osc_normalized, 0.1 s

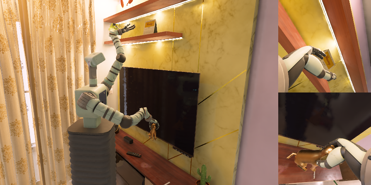R 486 110 1058, -5 20 -98, 97 24 0, 33, tips 13 19 105, 18 67 107, 4 63 105. L 252 399 1983, 79 -44 42, -49 -87 1, 63, tips 13 -2 105, 18 -77 106, 3 -77 105. Camera 497 -1324 1672, -10 98 -20, 100 10 1

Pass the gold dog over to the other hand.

[0.023, -0.019, 0.097, 0.008, 0.001, -0.039, 0.56, 0.000, 0.000, 0.000, 0.000, 0.000, 0.000, 0.000, 0.000, 0.000, 0.030, -0.090, -0.075, 0.000, 0.017, 0.026, -0.46, 0.001, -0.026, 0.000, 0.000, 0.013, 0.000, 0.000, 0.013, 0.000]
